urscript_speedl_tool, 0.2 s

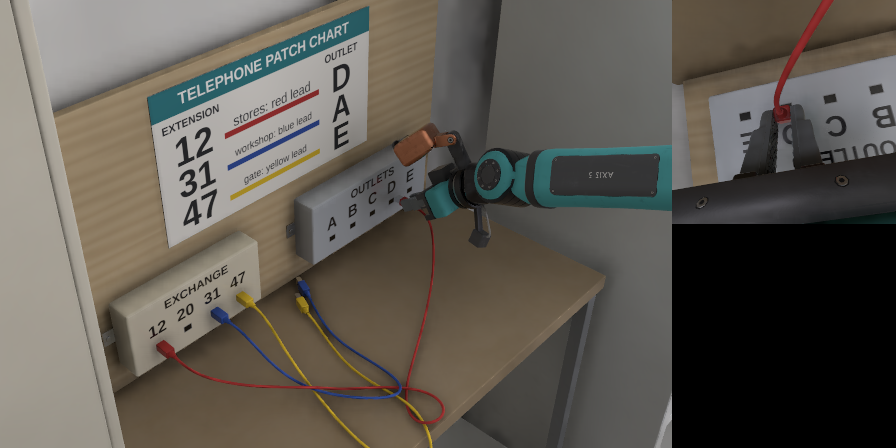R 130 849 1250, -59 58 57, -69 0 -72, 14. Camera 955, 0 58 81, 100 0 0

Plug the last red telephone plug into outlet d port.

speedl(in_tool([0.015, 0.001, 0.020, 0.00, 0.00, 0.00]), a=5)
rq_move(255)
